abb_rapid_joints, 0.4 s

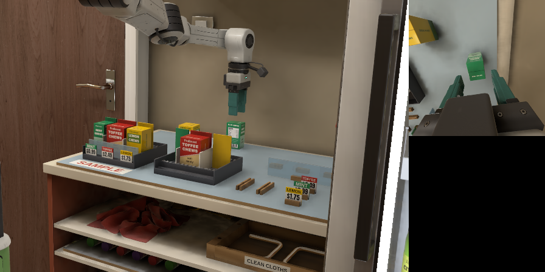R joints -19 74 72 29 -66 -84 -103, 999 6 134, 0 0 -100, 100 8 0, 58. Torso joints 558. Base. Camera -579 -747 436, 85 47 -22, 49 -87 4
MoveAbsJ [-19.3,73.6,71.8,29.4,-66.3,-84.1,-103.1], vmax, fine, tool0;
g_MoveTo 58.4;
Set_torso [558.5];
Set_base [0.0,0.0,0.0];

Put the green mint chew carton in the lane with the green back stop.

MoveAbsJ [-18.0,72.1,71.3,26.5,-65.5,-81.8,-101.2], vmax, fine, tool0;
Set_base [0.1,-0.2,0.0];
